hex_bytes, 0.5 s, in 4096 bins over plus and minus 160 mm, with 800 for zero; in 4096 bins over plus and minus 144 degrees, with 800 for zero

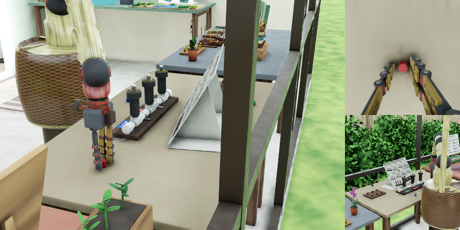R -219 609 1113, 0 100 0, 35 0 94, 36. Base. Camera 633, 0 38 92, 100 1 0

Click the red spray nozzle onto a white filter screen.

7FF7FC7FC7FF802800ED2800800800
